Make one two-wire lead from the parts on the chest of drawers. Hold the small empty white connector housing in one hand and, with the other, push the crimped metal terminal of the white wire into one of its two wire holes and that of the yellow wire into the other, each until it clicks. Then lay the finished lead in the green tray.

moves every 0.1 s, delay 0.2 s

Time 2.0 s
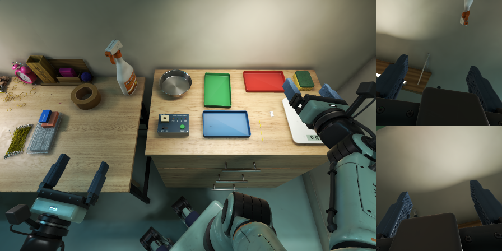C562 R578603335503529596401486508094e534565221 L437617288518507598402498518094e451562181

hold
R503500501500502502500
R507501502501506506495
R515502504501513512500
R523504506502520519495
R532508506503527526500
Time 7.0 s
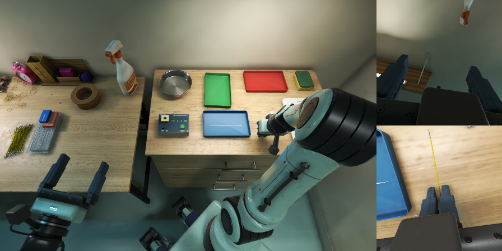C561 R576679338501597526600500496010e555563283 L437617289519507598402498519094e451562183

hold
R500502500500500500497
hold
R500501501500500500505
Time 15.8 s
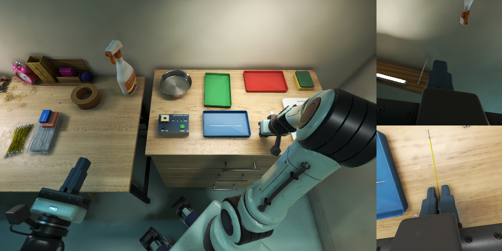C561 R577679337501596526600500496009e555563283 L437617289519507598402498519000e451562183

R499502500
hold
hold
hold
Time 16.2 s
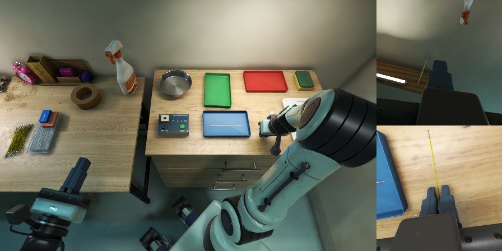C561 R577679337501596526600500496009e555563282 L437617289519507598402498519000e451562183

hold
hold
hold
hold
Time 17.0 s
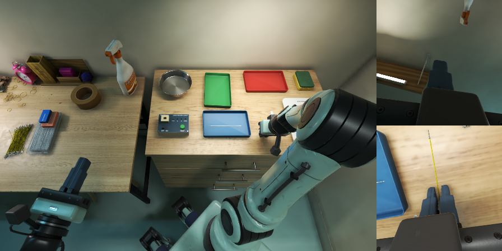C561 R577679337501596526600500496009e555563282 L437617289519507598402498519000e451562183

R498502500500500500497
hold
hold
R500502500500500500497
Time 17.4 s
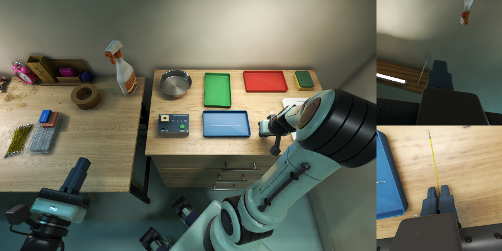C561 R577679337501596526600500496007e555563282 L437617289519507598402498519000e451562183

hold
hold
hold
hold
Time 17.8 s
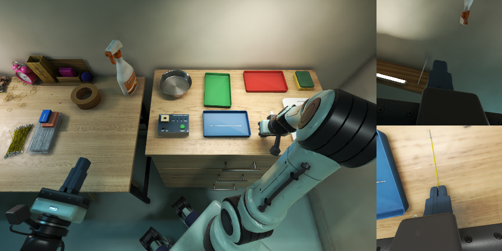C561 R577679337501596526600500496001e555563282 L437617289519507598402498519000e451562183

R500497501
R500491502
R497480504
R492471507
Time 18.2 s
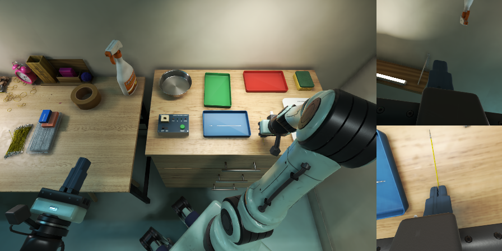C561 R577679337501596526600500496001e555563282 L437617289519507598402498519000e451562182

R479468512
R466470516
R451477516
R441483513
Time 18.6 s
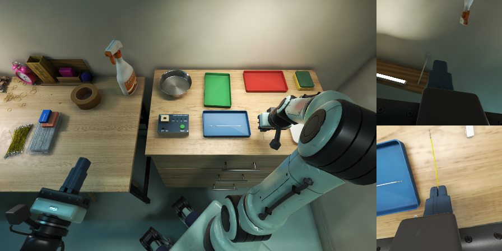C561 R573670340501596526600500496001e553560276 L437617289519507598402498519000e451562182

R434491506500499501500
R430495500
R429498496501498501500
R428500494501498500500
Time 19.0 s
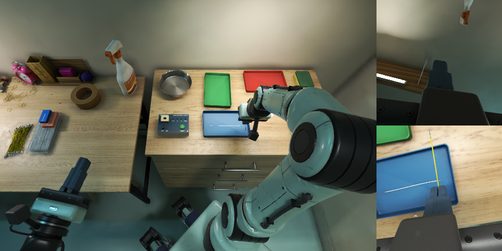C562 R552664343501597526600500497001e547559271 L437617288518507598402498518000e451562181

R430502491
R432506486
R437511480500499501500
R443516477
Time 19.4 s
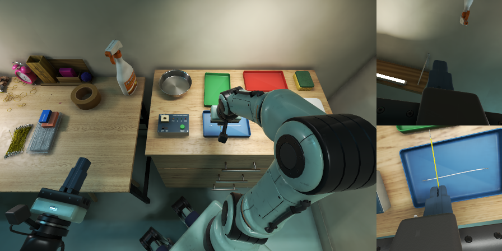C562 R528664341501596527600499499001e542558270 L437617288518507598402498518000e451562181

R457523479
R471528485
R485530492e486506524
R493527497e488507523
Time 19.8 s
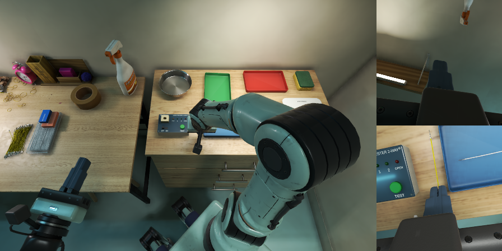C561 R511670335501596527600499499001e536558273 L437617289518507598402498519000e451562182

R497520499e491505517
R499512499e495504511
Re498502505
R500502500
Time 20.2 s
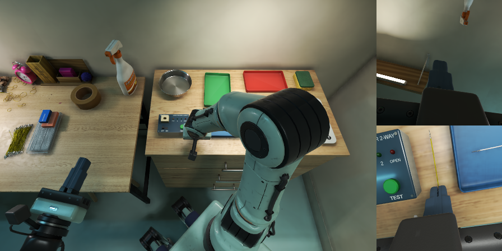C562 R508679332500596527600500500001e532560280 L437617288518507598402498518000e451562181

hold
hold
hold
R500501500500500500511 L500500500500500500513
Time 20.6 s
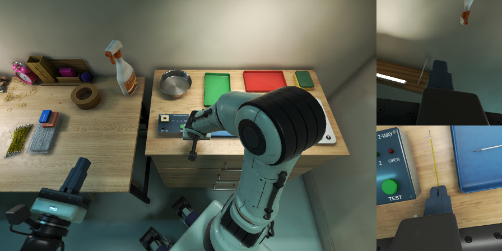C561 R508679333500596527600500499001e531561282 L437617289519507598402498519000e451562183

hold
hold
hold
R502500501 L501500501500501501500
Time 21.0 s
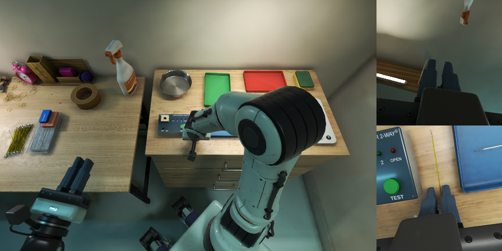C561 R508679333500596527600500499011e532561282 L437617289519507598402498519013e451562182

R503496501 L504501503501503504500
R504490503500500500507 L509503506503507508503
R504479504 L518506511506513516500
R506472507500500500505 L525508515509518523505
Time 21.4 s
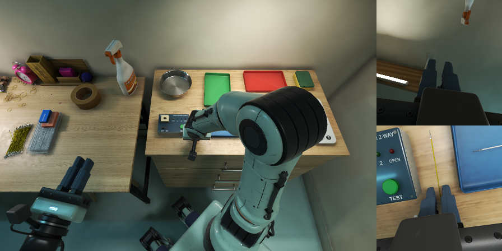C562 R508679333500596527600500500012e532561281 L437617288520507598402495520013e451562182

R514470510 L532511519513524530500
R524474514500500500506 L538513522516528535503
R536481517 L541515524520530537500
R544487520500500500505 L542516524522531537503
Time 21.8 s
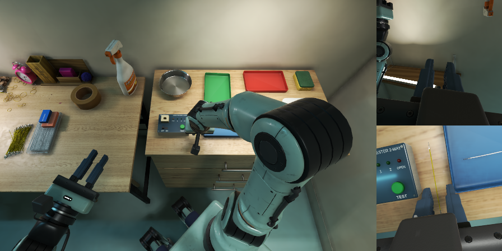C561 R511670336500596527600500499029e536559276 L446620294540505592414466539023e444564190

R550491522 L541517523524531536500
R552492523500500499506 L541517523525531536503
R552492523 L541518523526531535500
R552493522500500499505 L540518523527531534503
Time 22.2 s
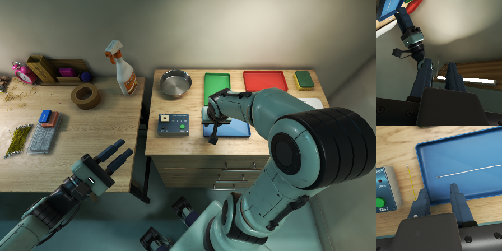C562 R525665342499596527600501500040e541558272 L460626302568507573456424548029e434569204

R553494521 L539518523528531532500
R553496519 L539518524530531531503
R554499516501500500500 L539519524531531530500
R555502513502500500500 L539520525531532529504
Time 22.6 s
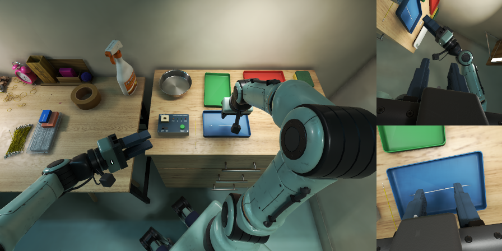C562 R543663350500596527600500500045e545559275 L474632310586519548506404527035e430576219

R556504510503500499500 L538521525531532528500
R557506509503501499504 L538521526531533527503
R556507508503501499500 L538521526531533526500
R556507507503501500500 L537522527531534526503
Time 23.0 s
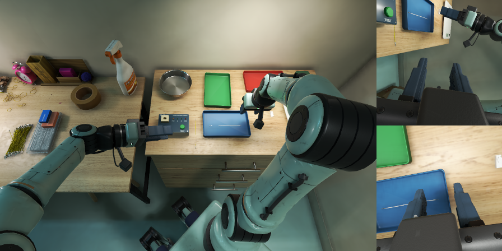C562 R562663354500596529600500500045e549561279 L487639318590537524541411481042e432583235

R553506507503500500500 L537523528531534525500
R550506506503500500500 L537523530531535525503
R539505505 L538523532531536525500
R529503503502500499500 L539523533530536525503
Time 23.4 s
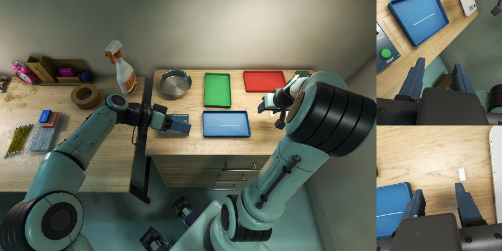C562 R581665357500595532600501499049e551563286 L500646328581558505547441434048e442590251

R516501502 L538524532528535524500
L537525531525532523500
L533525526520527520500
L528524521515520515500
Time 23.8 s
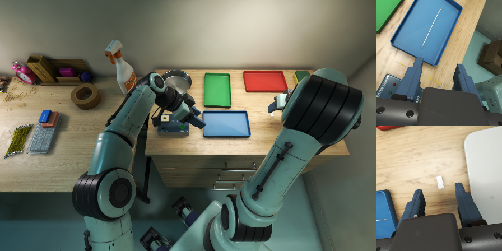C562 R590666358500594534600500499049e552566291 L513654339561579498523480405051e460599265

L520521514509513510500
L513516508
L506510503502502502500
L503504501
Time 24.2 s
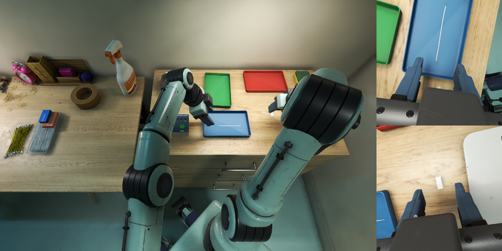C562 R590666358500594534600500499049e552566292 L522662345546589499501499400051e478612272

hold
hold
R500506502500500500497 L504505500500500500490
R500513504 L509512500500499501467
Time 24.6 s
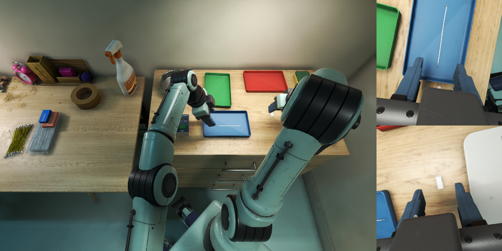C562 R590666358500594534600500499049e552566292 L523664346545589500500500400051e481614273

R500523508499499500497 L517522500500498502500
R500528510 L523529500500497503495
R500528510500499500497 L523530500
R500523508 L519526500
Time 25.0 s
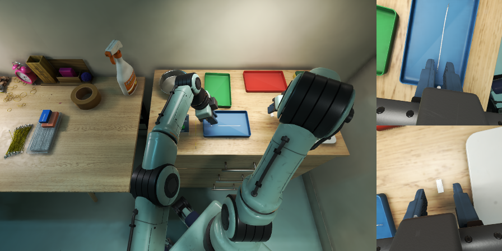C561 R591671360500594534600500499043e552568296 L527669347544590500501500400012e482615274

R500515505500500500497 L511518500
R500509502500500500500 L505511500
R500504501500500500497
hold
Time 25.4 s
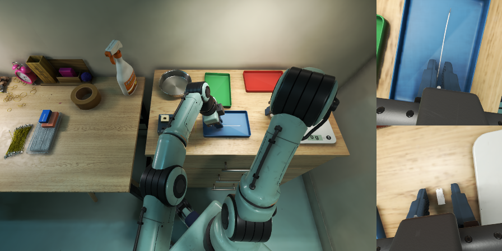C562 R590679362500594534600500500037e552572303 L533677346543590501503500400012e486619274

R500502500500500500497
hold
R500502500500500500497
hold
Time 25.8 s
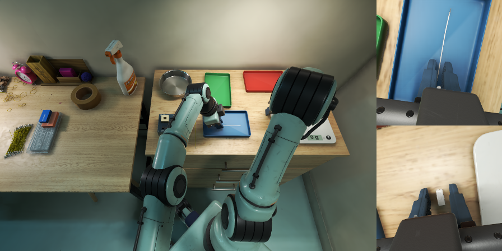C561 R591679363500594534600500499032e552573304 L534678347543590501502500400012e487619275

R500502500500500500497
hold
R500502500500500500497
hold
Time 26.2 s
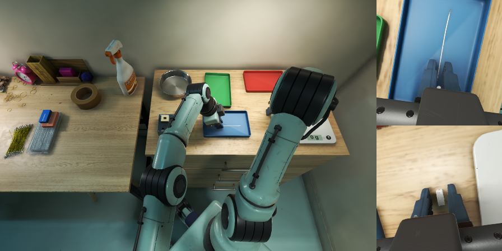C561 R591679363500594534600500499027e552573304 L534678347543590501502500400012e487619275

R500502500499500500497 L500501500500500501497
hold
R500502500500500500497 L501501500500500500497
R500502500500500500500
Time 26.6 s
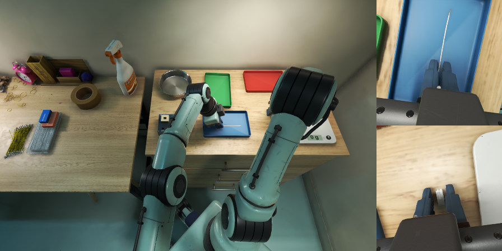C561 R591679363500594534600500499022e552573304 L533678347543591501502500400009e487619275

R500502500500500500497 L501501500500500500497
hold
R500502500500500500497
hold
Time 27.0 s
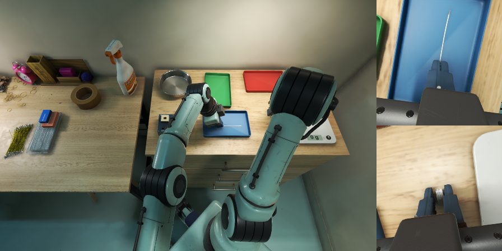C561 R591679363500594534600500499017e552573304 L534678347542591501502500400000e487619275

R500502500500500500497
hold
R500502500500500500497
hold
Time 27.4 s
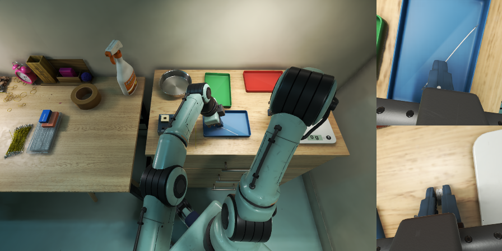C561 R591679363500594534600500499013e552573304 L534678347542591501502500400000e487619275

hold
hold
hold
hold
